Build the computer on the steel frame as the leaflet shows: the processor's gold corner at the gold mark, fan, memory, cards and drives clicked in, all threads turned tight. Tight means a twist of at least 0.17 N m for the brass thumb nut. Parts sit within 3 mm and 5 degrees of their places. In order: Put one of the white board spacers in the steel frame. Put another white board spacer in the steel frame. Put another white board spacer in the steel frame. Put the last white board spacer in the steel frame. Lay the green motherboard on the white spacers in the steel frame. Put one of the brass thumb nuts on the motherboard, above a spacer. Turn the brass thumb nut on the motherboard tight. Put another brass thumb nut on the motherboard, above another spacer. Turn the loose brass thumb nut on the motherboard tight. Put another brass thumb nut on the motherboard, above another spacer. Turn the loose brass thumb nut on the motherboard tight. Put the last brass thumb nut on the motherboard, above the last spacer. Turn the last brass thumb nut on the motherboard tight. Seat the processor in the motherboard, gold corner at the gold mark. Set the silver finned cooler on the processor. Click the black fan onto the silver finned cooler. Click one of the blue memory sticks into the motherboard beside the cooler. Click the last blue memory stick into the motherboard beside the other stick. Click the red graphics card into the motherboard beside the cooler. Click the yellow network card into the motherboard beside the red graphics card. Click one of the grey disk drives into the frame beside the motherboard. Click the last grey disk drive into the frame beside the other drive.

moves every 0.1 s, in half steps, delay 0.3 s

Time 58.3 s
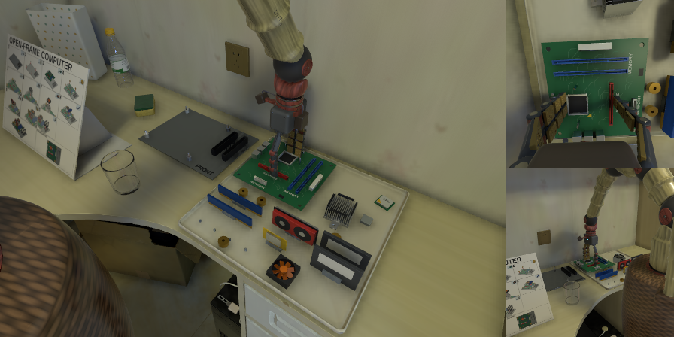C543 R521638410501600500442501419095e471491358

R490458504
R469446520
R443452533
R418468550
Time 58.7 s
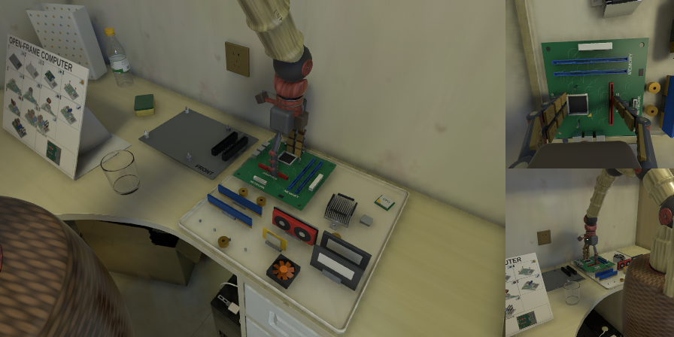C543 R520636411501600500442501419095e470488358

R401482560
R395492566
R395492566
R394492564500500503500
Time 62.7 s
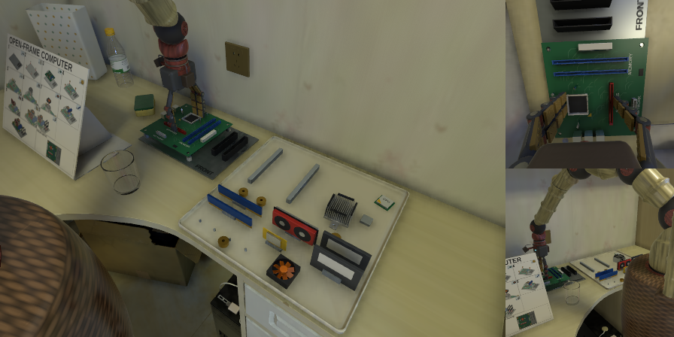C543 R446636457500600500441500419095e428492384

R501502499
hold
hold
R502500496500500500510
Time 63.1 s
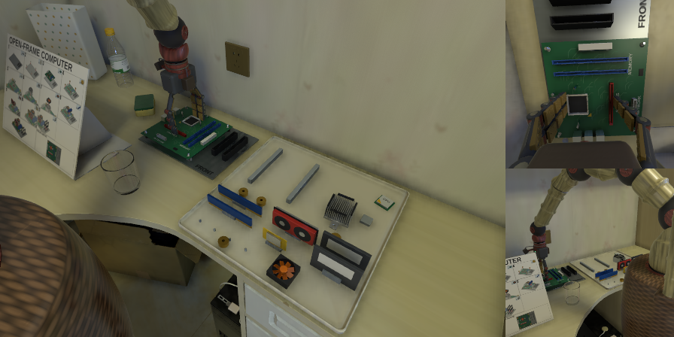C543 R446638458500600500441500419095e428494384

R502498496500500500508
hold
hold
hold
hold
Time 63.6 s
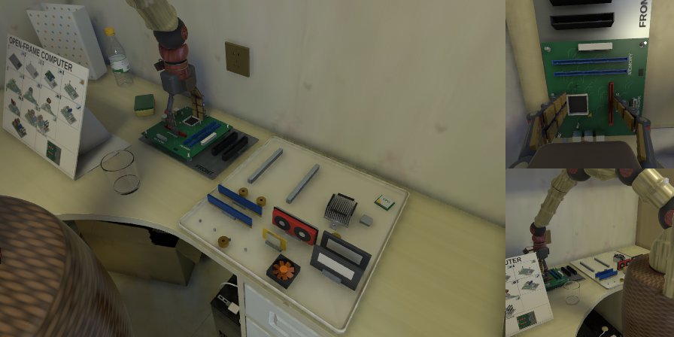C543 R446638457501600500441501419095e428494384

hold
hold
R500476497
R505456493500496500460
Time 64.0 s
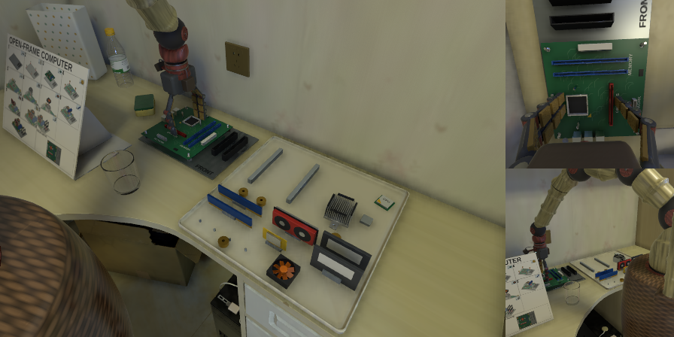C543 R446638457501600500441501419103e428494385

R517444474500486500460
R532450446499474501460
R550464422499458501500
R564478404499444501500
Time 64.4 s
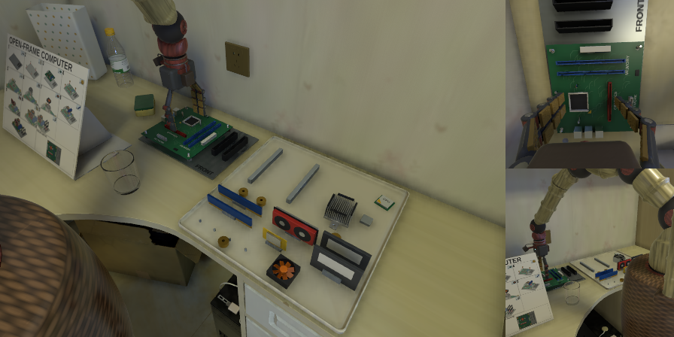C543 R448632456501600500444501417103e428488382

R569490394499434501460
R569490394499428501460
R569490394499422501460
R569490394500420500460
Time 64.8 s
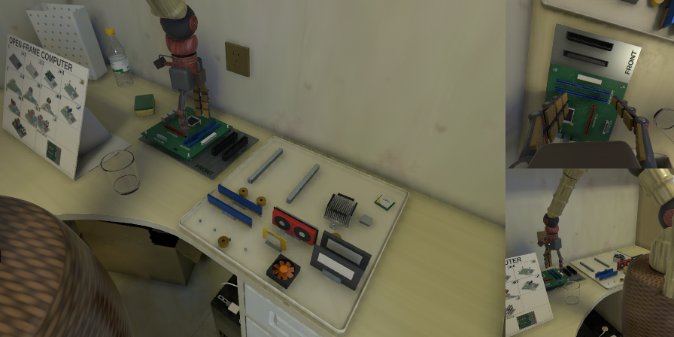C543 R460627437500600501479501402084e436478372

R570490393500420500500
R569488394499422499500
R566490397497426500500
R564492401497432500500
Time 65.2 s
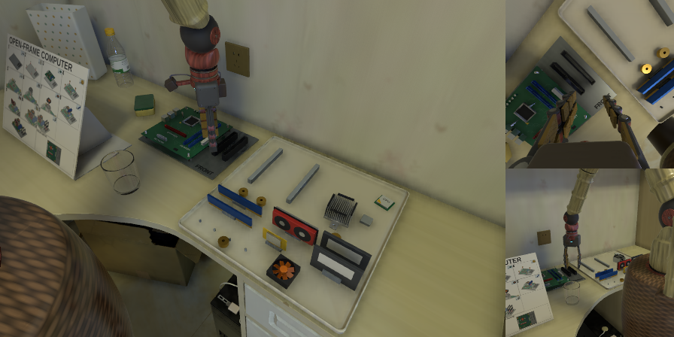C543 R474625415500600501535501406048e445471361

R558500412499444499500
R547512424499456499500
R532528446499468499500
R519540467499478499500
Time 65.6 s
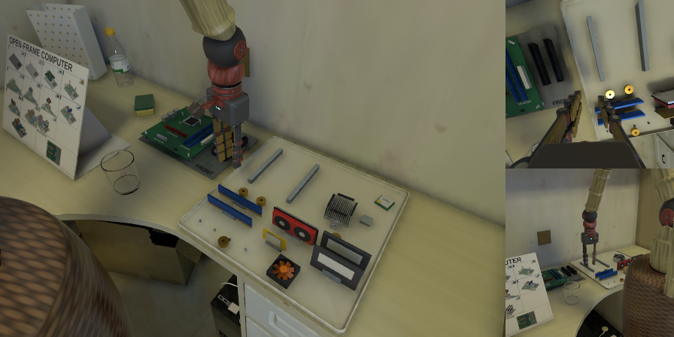C543 R487624397499600501572501430035e451468352

R506540486
R500530497
R499514499
R499502499
